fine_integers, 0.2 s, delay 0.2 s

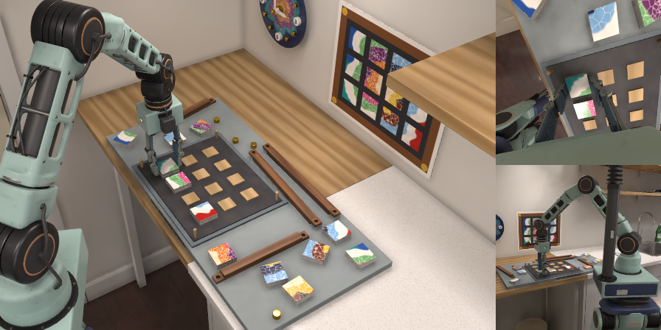R 272 447 52, 0 0 -100, 91 42 0, 51. Base. Camera 324 -676 1000, 11 75 -65, 99 -14 0
27248,44663,5242,16966,26424,-5,5105,0,0,0

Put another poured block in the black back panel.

26359,45809,8203,18027,25710,6,5102,0,0,0
